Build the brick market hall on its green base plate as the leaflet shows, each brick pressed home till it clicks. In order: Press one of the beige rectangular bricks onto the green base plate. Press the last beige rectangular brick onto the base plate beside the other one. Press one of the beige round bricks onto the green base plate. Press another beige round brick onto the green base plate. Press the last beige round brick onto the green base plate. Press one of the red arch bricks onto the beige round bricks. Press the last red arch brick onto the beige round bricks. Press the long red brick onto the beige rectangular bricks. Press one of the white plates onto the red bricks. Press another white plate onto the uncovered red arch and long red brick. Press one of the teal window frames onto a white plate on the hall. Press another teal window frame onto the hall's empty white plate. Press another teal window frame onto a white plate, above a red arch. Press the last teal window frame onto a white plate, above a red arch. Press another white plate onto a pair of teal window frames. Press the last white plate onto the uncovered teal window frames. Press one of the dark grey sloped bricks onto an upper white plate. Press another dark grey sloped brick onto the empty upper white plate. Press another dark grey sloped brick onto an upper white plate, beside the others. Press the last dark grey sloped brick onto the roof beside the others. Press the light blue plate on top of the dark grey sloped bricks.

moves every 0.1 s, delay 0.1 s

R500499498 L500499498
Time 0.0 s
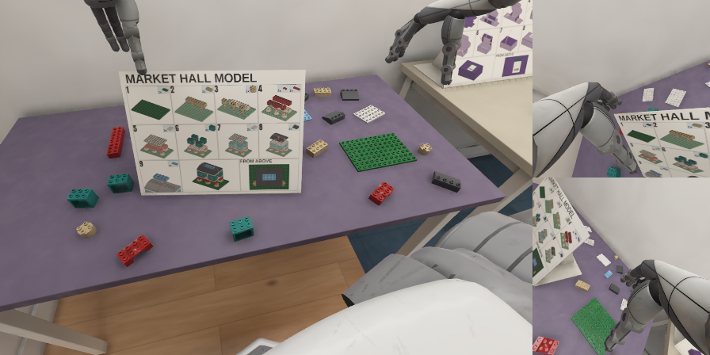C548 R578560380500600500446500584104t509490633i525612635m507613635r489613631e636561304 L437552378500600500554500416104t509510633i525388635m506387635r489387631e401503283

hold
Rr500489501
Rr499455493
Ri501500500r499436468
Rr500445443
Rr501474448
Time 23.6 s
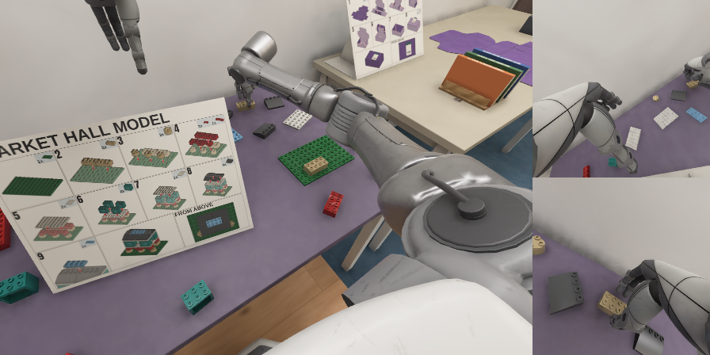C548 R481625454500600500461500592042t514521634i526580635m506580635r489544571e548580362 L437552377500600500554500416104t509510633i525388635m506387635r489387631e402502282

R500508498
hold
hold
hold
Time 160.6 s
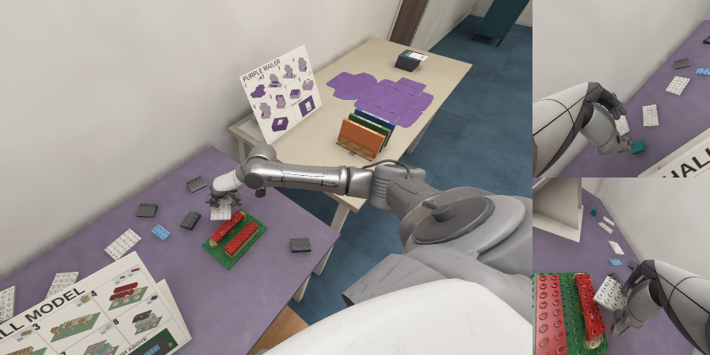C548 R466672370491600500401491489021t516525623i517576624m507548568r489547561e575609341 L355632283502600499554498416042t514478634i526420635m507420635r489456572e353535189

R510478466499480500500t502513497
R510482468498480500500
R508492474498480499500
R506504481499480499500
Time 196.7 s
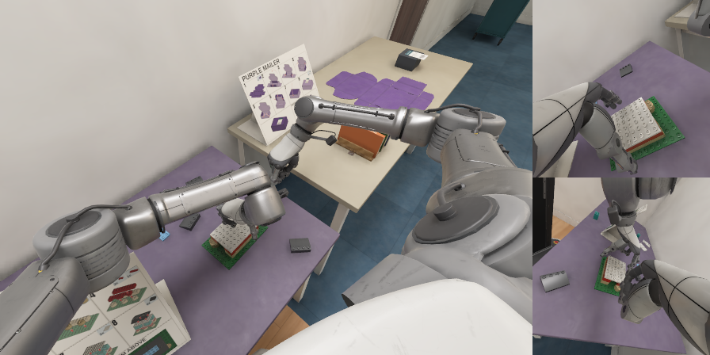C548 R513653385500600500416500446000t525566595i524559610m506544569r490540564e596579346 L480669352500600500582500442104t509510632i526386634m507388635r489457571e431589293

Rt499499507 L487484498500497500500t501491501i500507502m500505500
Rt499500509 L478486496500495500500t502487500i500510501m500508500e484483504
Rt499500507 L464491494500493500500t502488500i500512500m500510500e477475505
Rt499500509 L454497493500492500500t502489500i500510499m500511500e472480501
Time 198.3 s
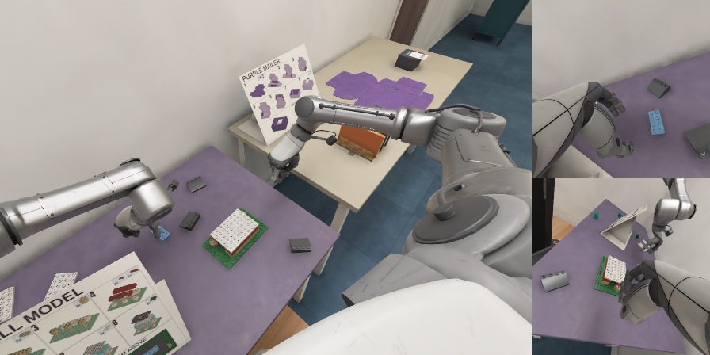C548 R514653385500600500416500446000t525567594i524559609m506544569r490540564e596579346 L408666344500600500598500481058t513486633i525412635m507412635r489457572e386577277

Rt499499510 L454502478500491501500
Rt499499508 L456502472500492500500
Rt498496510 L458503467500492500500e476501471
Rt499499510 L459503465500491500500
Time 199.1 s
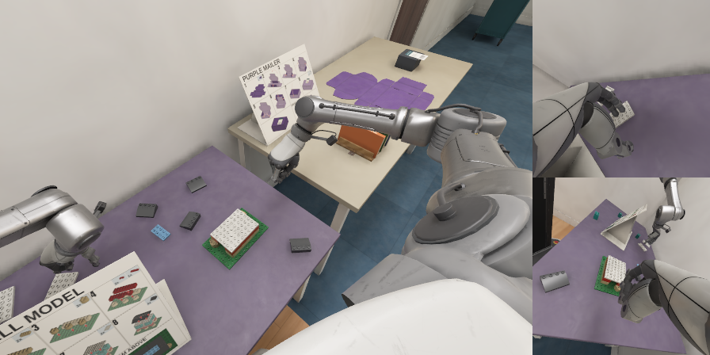C548 R514653385500600500416500446000t525566594i524559610m506544569r490540564e597579346 L371670320500600500600500507058t513486633i525412635m507412635r489457572e366575253

L460503464500491500500
L460503464500491500500
Rt499498510 L460503464500492501500
Rt499500507 L460503464500492500500
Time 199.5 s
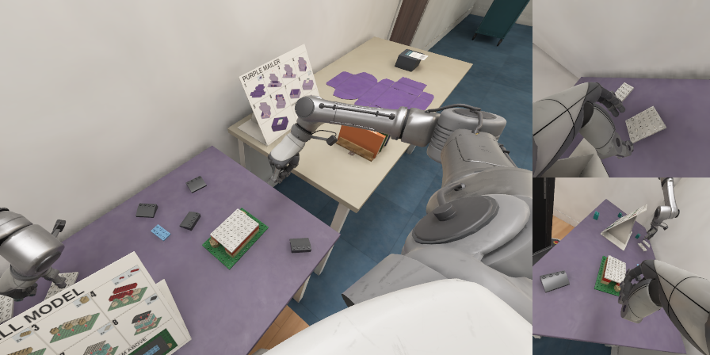C548 R514653385500600500416500446000t525566595i524559610m506544569r490540564e597579347 L353671305500600500598500520058t513486633i525412635m507412635r489457572e359573240

L462504466500491500500
Rt498496510 L465505469500491500500
Rt499500510 L473507475500492500500
Rt499500507 L482507483500493500500
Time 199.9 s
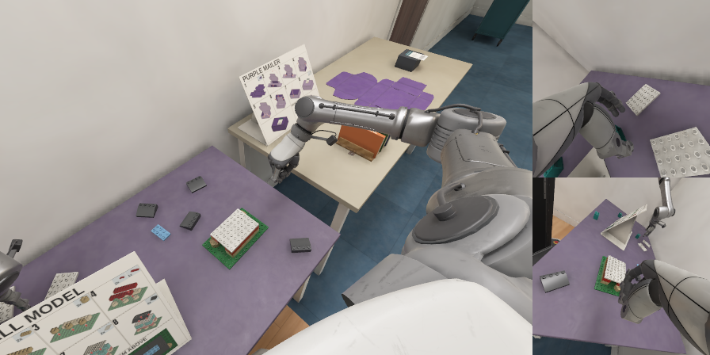C548 R514653385500600500416500446000t525566594i524559610m506544569r490540564e597579347 L337673291500600500594500533058t513486633i525412635m507412635r489457572e355571230

Rt499500509 L491507490500495501500
Rt499498510 L497506496500497501500
Rt499499507
Rt498496510
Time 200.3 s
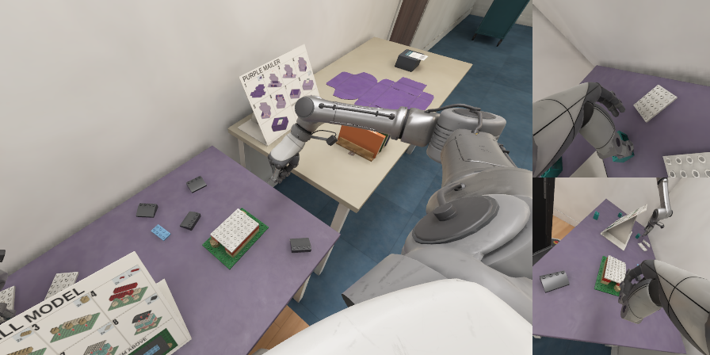C548 R514653385500600500416500446000t525567595i524559610m506544569r490540564e597579347 L332677286500600500592500540058t513486633i525412635m507412635r489457572e355573228

Rt499499509
Rt499500508
Rt499500509
Rt499500507
Rt499498508
Rt499499509
Rt499498510
Rt499499508 L500497499
Rt498496510 L500494499
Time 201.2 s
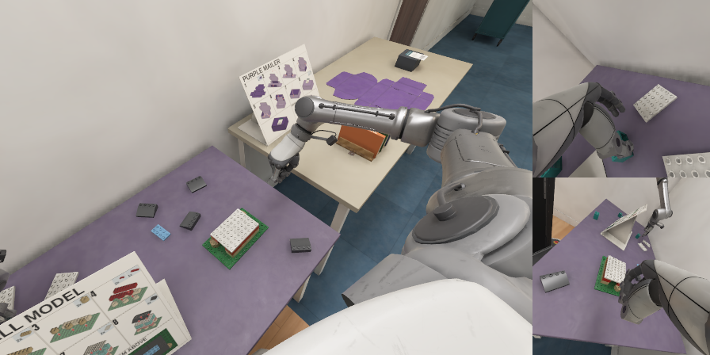C548 R514653385500600500416500446000t525567594i524559609m506544569r490540564e597579347 L332677286500600500592500540058t513486633i525412635m507412635r489457572e355573228

Rt499499510 L500484499
Rt499500508 L501474500
Rt498496510 L501462500
Rt499499510 L501454499
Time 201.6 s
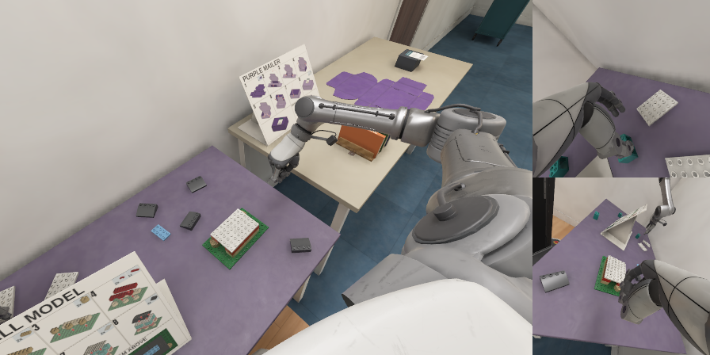C548 R514653385500600500416500446000t525567594i524559609m506544569r490540564e597579347 L332669286499600500592500540058t513486633i525412635m507412635r489457572e354569226

Rt499499508 L500448499
Rt498496510 L500445499
Rt499499510 L500444499
Rt499499508 L501444499
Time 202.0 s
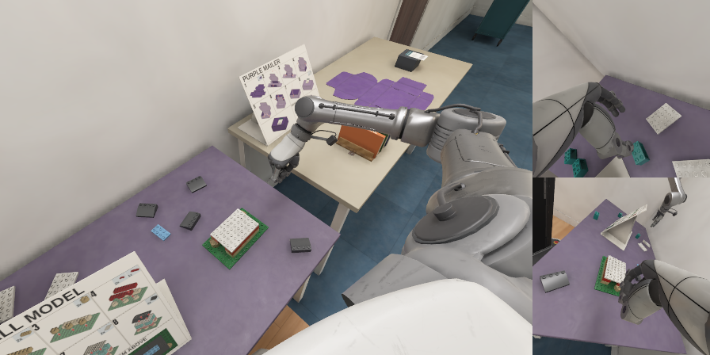C548 R514653385500600500416500446000t525566594i524559609m506544569r490540564e597579347 L332646286499600501592500540058t513486633i525412635m507412635r489457572e351556221

Rt498496510 L500444499
Rt499499509 L500444499
Rt499500507 L501450499
Rt499499508 L501456499
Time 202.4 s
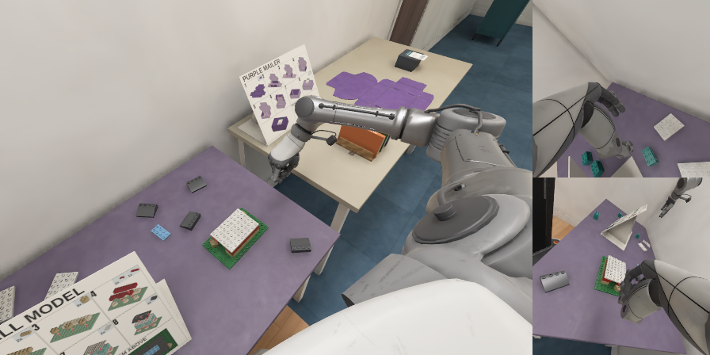C548 R514653385500600500416500446000t525566594i524559610m506544569r490540564e597579347 L332623286499600501592500540058t513486633i525412635m507412635r489457572e350543216

L500468499
L500480499
L500490499
Rt499497511
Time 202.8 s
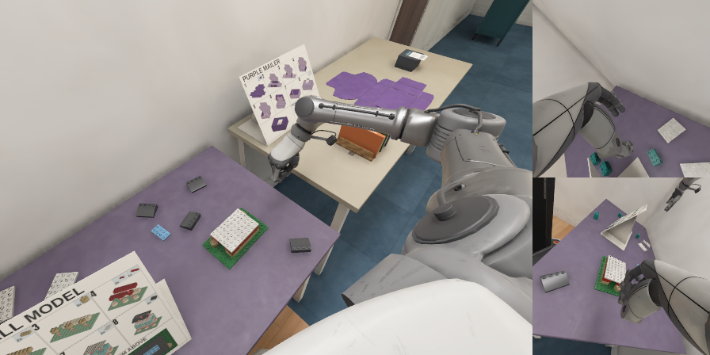C548 R514653385500600500416500446000t525565594i524559610m506544569r490540564e597579347 L332611286500600500592500540058t513486633i525412635m507412635r489457572e350537213

Rt499501510
Rt499499510
Rt499500507
Rt498496510
Rt499500509 B498499500
Rt499500507 B489497500
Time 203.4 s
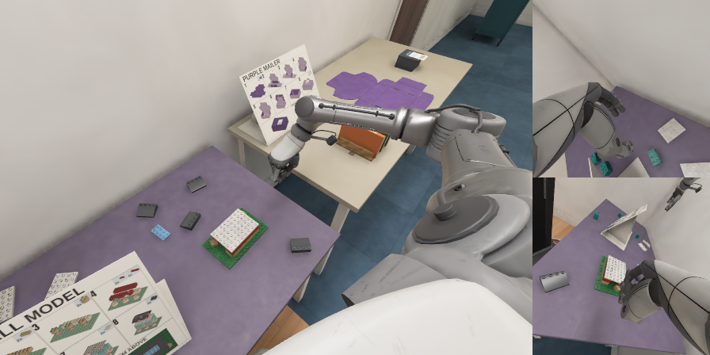C548 R514653385500600500416500446000t525566594i524559610m506544569r490540564e597579347 L332611286500600500592500540058t513486633i525412635m507412635r489457572e351536213

Rt498497510 B474493501
Rt499499510 B460489502
Rt499500507 B451486502
Rt498497510 B446485502
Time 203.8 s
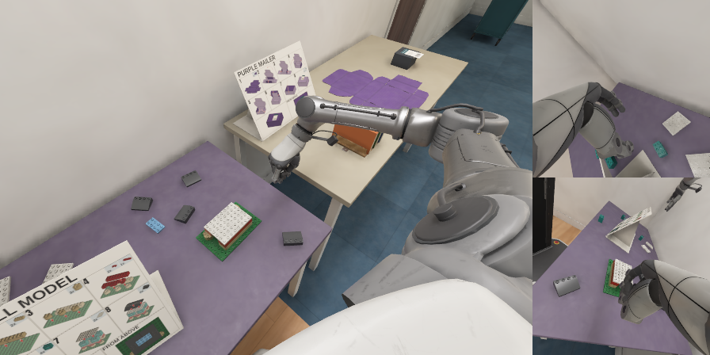C549 R515653384500600500416500446000t525566594i524559610m506544569r490540564e597578347 L333611285500600500592500540058t513486633i525412635m507412635r489457572e350536213

Rt499499510 B444485502
Rt499500508 B449486502
Rt498496510 B458489501
Rt499499509 B471492501
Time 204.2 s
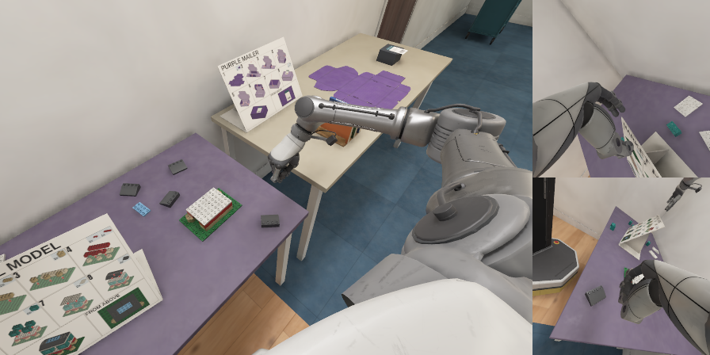C548 R513653386500600500416500446000t525567594i524559610m506544569r490540564e594579349 L332610287499600500592500540058t513486633i525412635m507412635r489457572e348537216

Rt499499507 B485496500
Rt498497510
Rt499499510
Rt499500508
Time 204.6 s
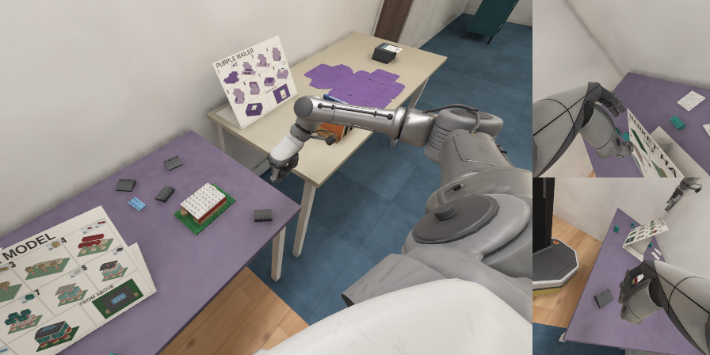C548 R513653386500600500416500446000t525566594i524559609m506544569r490540564e595580348 L331611287500600500592500540058t513486633i525412635m507412635r489457572e350537214

Rt498496510
Rt499499510
Rt499499508
Rt499498508
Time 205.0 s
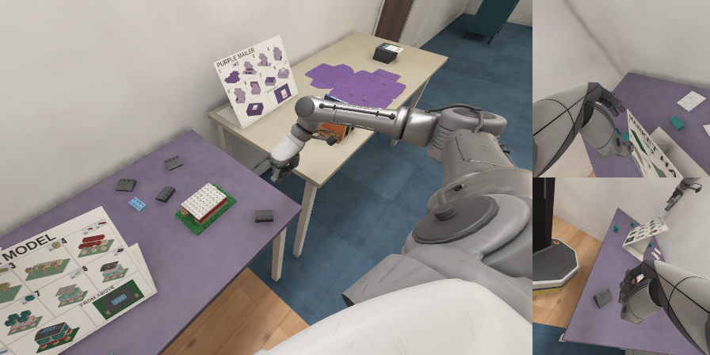C548 R514653385500600500416500446000t525567594i524559609m506544569r490540564e597579347 L332610286500600500592500540058t513486633i525412635m507412635r489457572e350536213

Rt499499509
Rt499498510
Rt499499508
Rt498496511 L500499494500501500500
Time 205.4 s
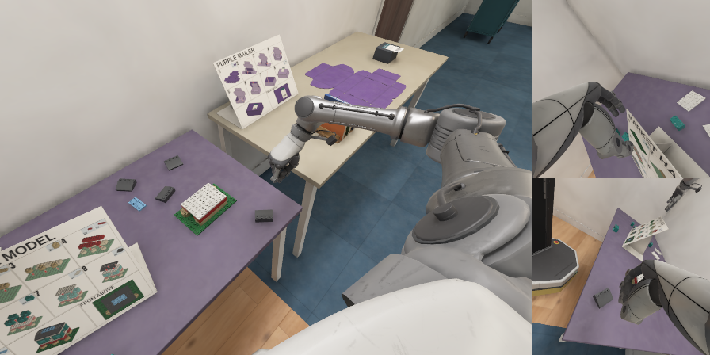C548 R514653385500600500416500446000t525567594i524559609m506544569r490540564e597579346 L332611286500600500592500540058t513486633i525412635m507412635r489457572e351536213

Rt499499510 L499501490500503500500
Rt499500507 L495504481500507500500
Rt499500507 L491507470500511500500t500499500i500501500
Rt499500509 L488510460501514500500t501496500i500504500m500504500
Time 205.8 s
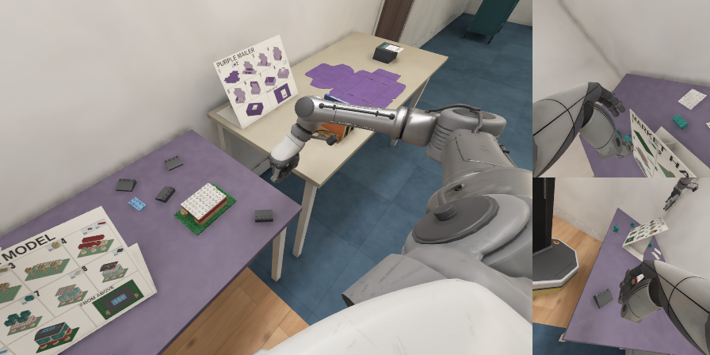C548 R514653385500600500416500446000t525566595i524559610m506544569r490540564e597579346 L330612281500600500594500533058t513486633i525412635m507412635r489457572e350536208

Rt499499507 L486513453501516500500t501495500i500505500m500505500
Rt499499508 L485513450500518500500i500505500
L485513450500518500500t501496500i500505500m500505500
Rt499499508 L487517455500518500500t500499500i500501500m500501500
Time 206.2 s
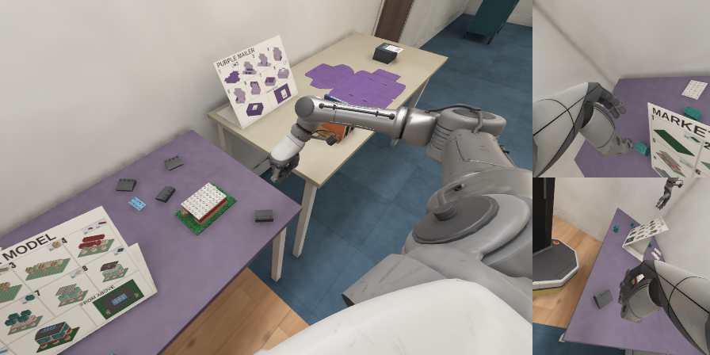C548 R514653385500600500416500446000t525566594i524559610m506544569r490540564e597579347 L324618262500600500600500509048t513481633i525417635m507416635r489457572e354532187

Rt499500509 L490523462500518500500t500490499i500504500m500505499r500500498
Rt499499510 L492531473500518500500t500500501i500501500m500501500r501500500
Rt499500507 L495539484501518500500t500498500m500502500
Rt498496510 L498547492501518500500t499503501m500499501r500500501
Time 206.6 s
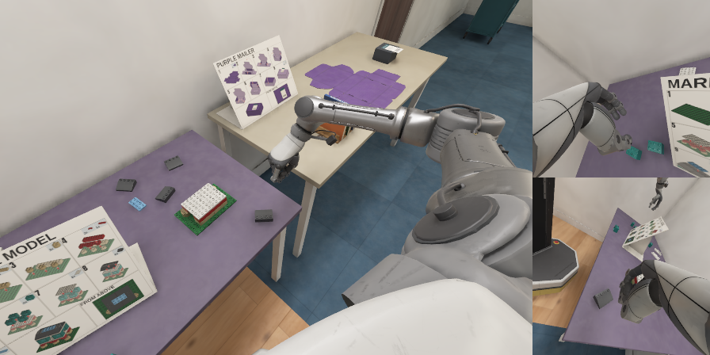C548 R514653386500600500416500446000t525566595i524559610m506544569r490540564e596579347 L320629248500600500598500481040t514477634i525421635m507420635r489457571e359529172

Rt499499509 L500551497500518500500
Rt499500507 L501553499500517500500
Rt499497510 L501553500501518500500e490526519
Rt499499509 L501551500501518500500e491527519
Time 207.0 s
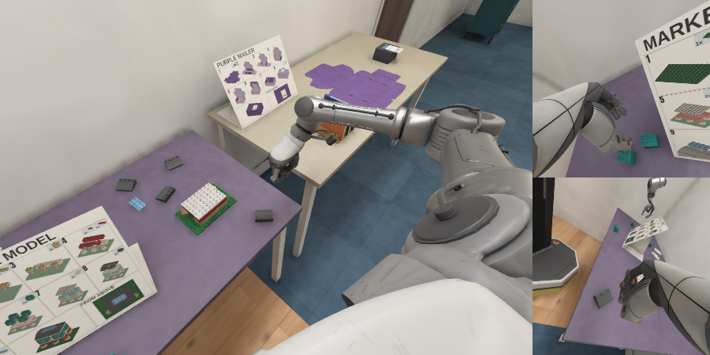C548 R514653386500600500416500446000t525566594i524559610m506544569r490540564e597579347 L319652246500600499590500456043t514479634i525420635m507419636r489457572e356537175

Rt499500507 L501548501501518500500
Rt498496510 L501541500500516500500
Rt499499509 L501533501500514501500
Rt499500507 L501521501500510501500
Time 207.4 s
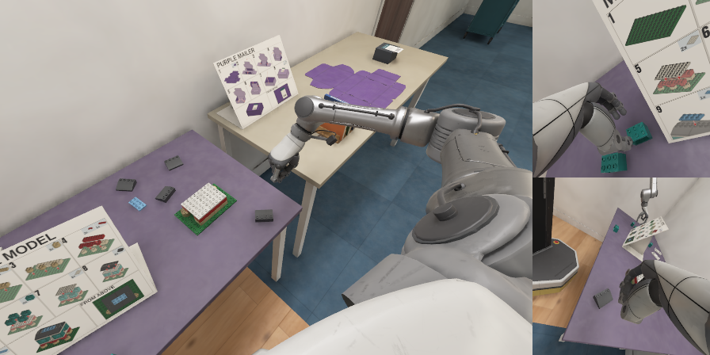C548 R514653386500600500416500446000t525566594i524559610m506544569r490540564e597579347 L319671246501600499575499434043t514479634i525420635m507419636r489457572e354548181

Rt498497510 L501511500500506500500e500511501
Rt499498510 L501503500501503500500e501507498
Rt499499508 Le500503500
Rt499500509
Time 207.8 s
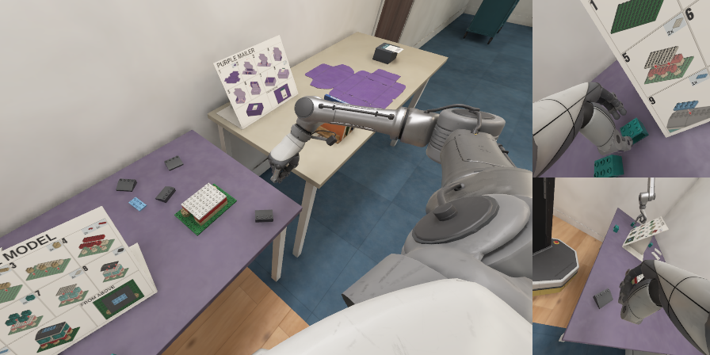C548 R514653385500600500416500446000t525566595i524559610m506544569r490540564e597580347 L320676246501600500569500428043t514479634i525420635m507419636r489457572e353554182

Rt499498510
Rt499499508
Rt498496510
Rt499499509
Rt499499507
Rt499498508
Rt499500509
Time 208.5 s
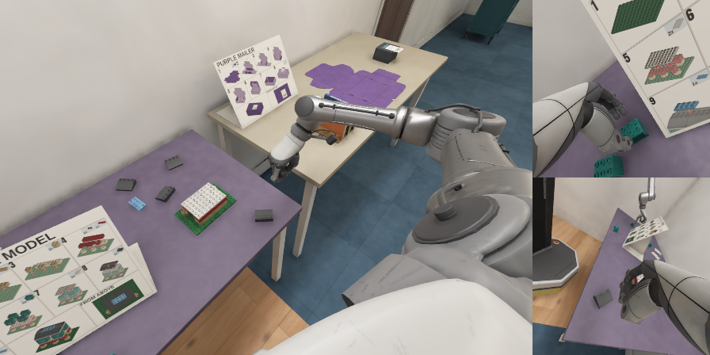C548 R514652385500600500416500446000t525567594i524559609m506544569r490540564e597579347 L320675246500600500570500428043t514479634i525420635m507419636r489457572e353553182

Rt499498510
Rt499499508 L502500500
Rt498496510
Rt499499507 L501499500
Rt499497510
Rt499500510
L501500499
L501503499
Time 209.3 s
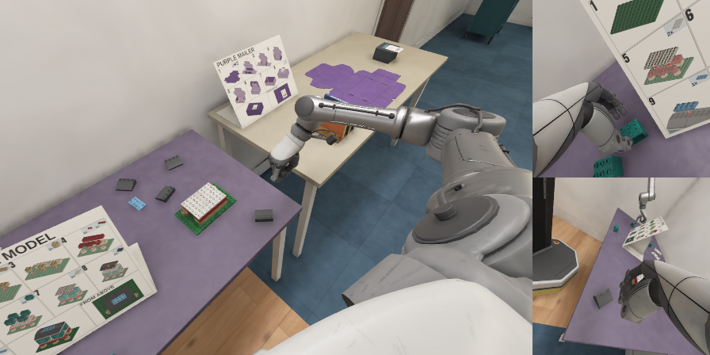C548 R514652385500600500416500446000t525566594i524559610m506544569r490540564e597579347 L320675247500600500570500428043t514479634i525420635m507419636r489457572e353553182

L501508499500501501500
L501513499e501517501
L501515499e502520499
L501512499e502516499
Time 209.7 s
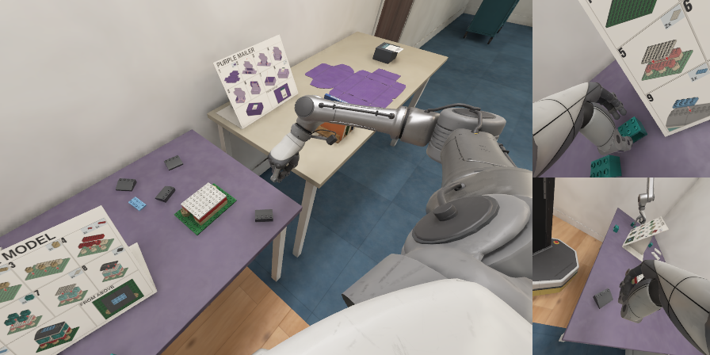C548 R514653385500600500416500446000t525567595i524559610m506544569r490540564e597579347 L320679247500600500569500427043t514479634i525420635m507419636r489457572e353557182

L501508500e501511501
Rt499498510 Le500506502
Rt499499507
Rt499498508
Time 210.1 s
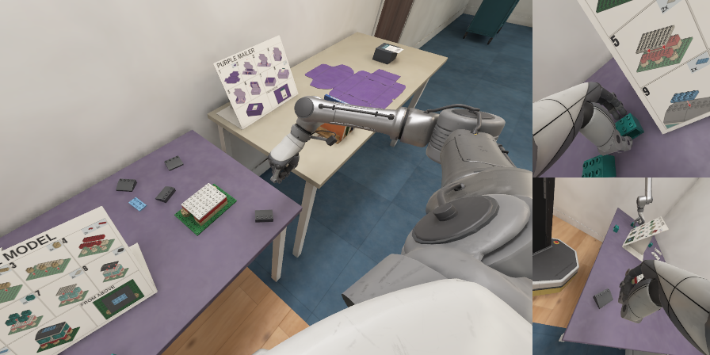C548 R514653386500600500416500446000t525567595i524559610m506544569r490540564e597579347 L319684247500600500569500428043t514479634i525420635m507419636r489457572e354562182

Rt499500509
Rt499498510 Lt500499500m500501500
Rt499499508 L501499499t501495500i500504500m500505500
Rt498496510 Lt501494500
Rt499499509 Li500504500m500506500
Rt499500507 Lt501496500i500504500m500506500
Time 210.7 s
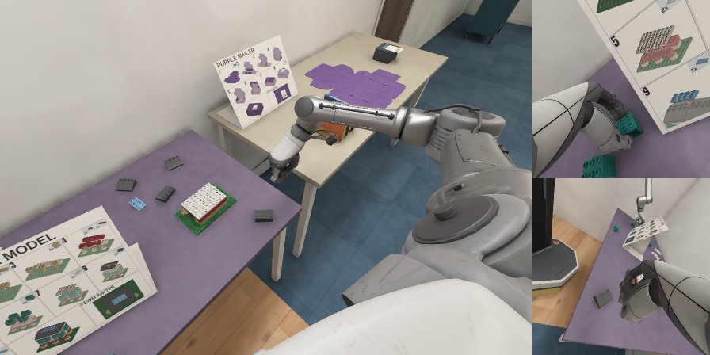C548 R514653386500600500416500446000t525566594i524559610m506544569r490540564e597579347 L319683247500600500569500428036t514475634i525423635m507423636r489457572e354562182

Rt499498508 Lt501496500i500504500m500506500
Rt499499509 Lt501496500i500504500m500506500
Rt499498510 Lt500501500i500504500m500500499
Rt499499508 Lt500494499i500501500m500504499r500500499
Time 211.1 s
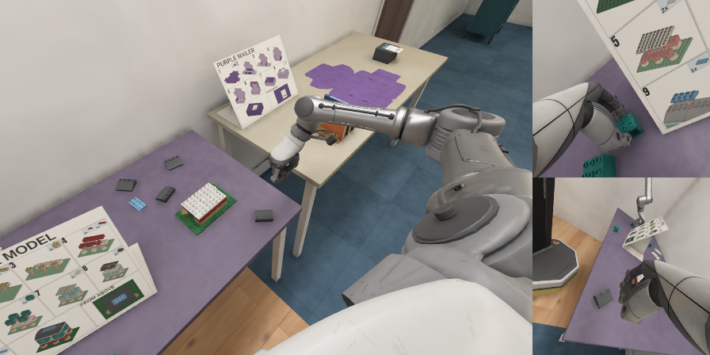C548 R514653386500600500416500446000t525566594i524559609m506544569r490540564e597579347 L319683247500600500569500428029t515472635i526427635m507428636r489457572e354562182

Rt498496510 Lt501486496i499504499m500507497r500500497
Rt499499510 Lt502478494i499507498m500510497
Rt499500508 Lt502479494i499508498m499511496r500500497
Rt499498508 Lt502480494i499510497r500500497
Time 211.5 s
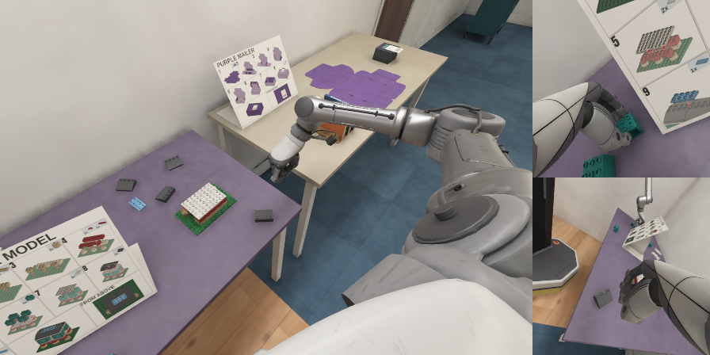C548 R514653386500600500416500446000t525566594i524559609m506544569r490540564e597579347 L319683247500600500569500428027t515471634i525427635m507428636r489457569e354562182

Rt499499509 L501497499t502480494r500500497
Rt499498510 L501495499t502480494r500500497
Rt499499508 L501488499t502480495m500512496r500499497
Rt498496511 L501481499t502480495i499509498r500499497
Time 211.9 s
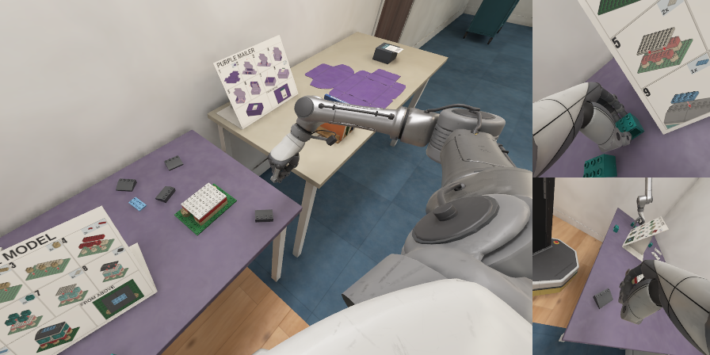C548 R514653385500600500416500446000t525567594i524559609m506544569r490540564e597579347 L319682246500600500569500428026t515471634i525428635m506428636r489457566e354561181

Rt499499510 L501471500t502480494r500499497
Rt499499508 L501461500500499500500t502479494r500499497
Rt499498508 L502453499t502479494
Rt499499508 L502448499t502479494r500499498
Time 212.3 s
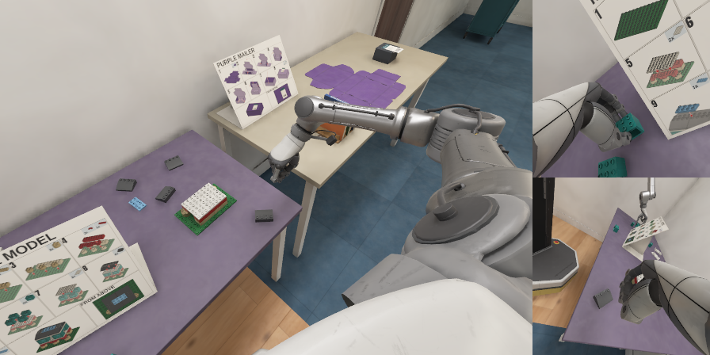C548 R514653385500600500416500446000t525567594i524559609m506544569r490540564e597579347 L319671247499600500569501428026t515471634i525428635m507429636r489455562e354551179

Rt499500508 L502447500t502479494r500498499
Rt499499509 L504448501500499499500t501479494
L511455504t501479494
L519464509t501479494
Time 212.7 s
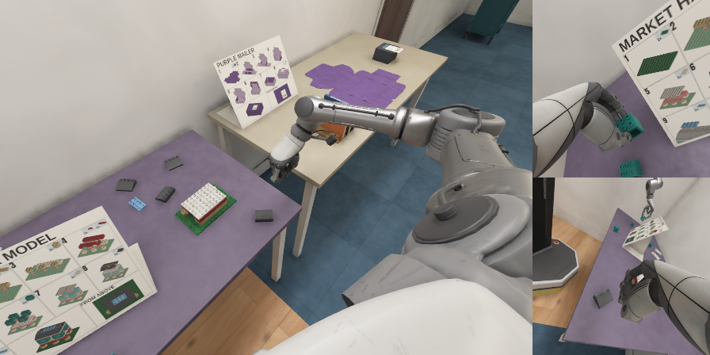C548 R514653385500600500416500446000t525566594i524559610m506544569r490540564e597579347 L320649247499600500570501429026t515471634i525428635m507429636r489453560e357535173

L530476516t501479494
L539486521500499500500t501479494
L545493524t501479494
Rt498497511 L547495526t501479494
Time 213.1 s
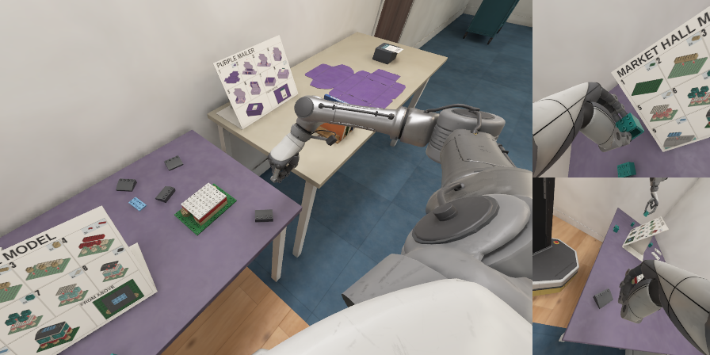C548 R514653386500600500416500446000t525566594i524559610m506544569r490540564e596579347 L331638253500600500571500429026t515471634i525428635m507429636r489453560e359530171

Rt499500510 L548496526t501479494
Rt499500507 L548496526t501479494
Rt499499508 L548496525499499500500t501479494
Rt499500509 L548496525t501479494e488515535
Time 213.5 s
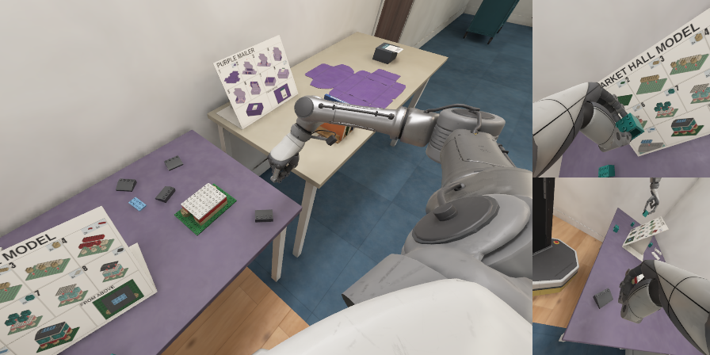C548 R514653386500600500416500446000t525567594i524559610m506544569r490540564e596579347 L351636264499600500571501430026t515471634i525428635m507429636r489453560e356534177

Rt499498511 L548496526t501479494e488516538
Rt499499508 L548497526t501480494e489518542
Rt498496510 L548497525500499500500t501480494e491521548
Rt499499510 L548496525t501479494
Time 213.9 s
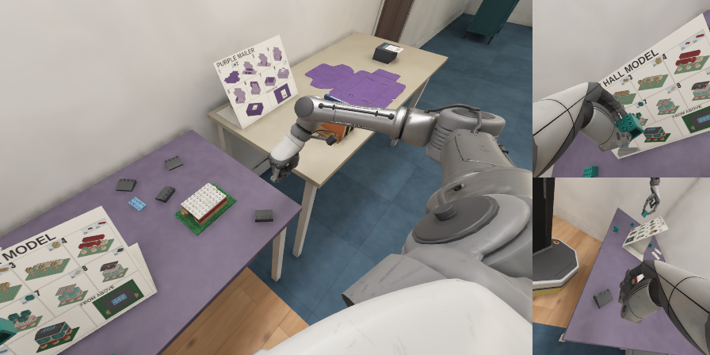C548 R514653385500600500416500446000t525567594i524559609m506544569r490540564e596579347 L372634276499600499572500430026t515471634i525428635m507429636r489453560e351540192

Rt499500508 L547496526t501479494
Rt499498508 L546496527t501479494
Rt499499509 L543496530t501480494
Rt499498510 L539497534500499499500t501480494
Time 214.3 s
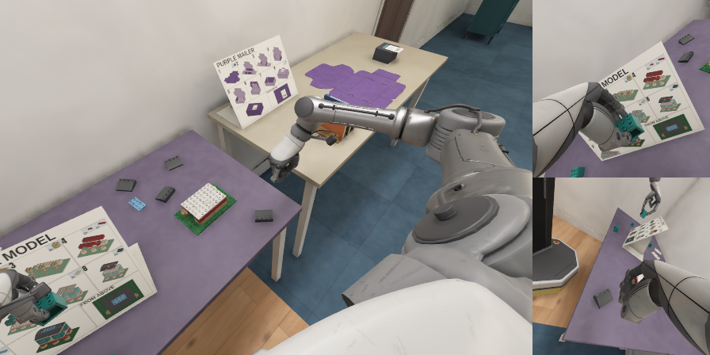C548 R514653385500600500416500446000t525567594i524559609m506544569r490540564e596579347 L392633287499600500573500431026t515471634i525428635m507429636r489453560e350550215

Rt499499508 L534497539t501480494
Rt498496511 L530496543t501480494
Rt499499510 L527495545t501480494
Rt499500508 L526496545t501480494
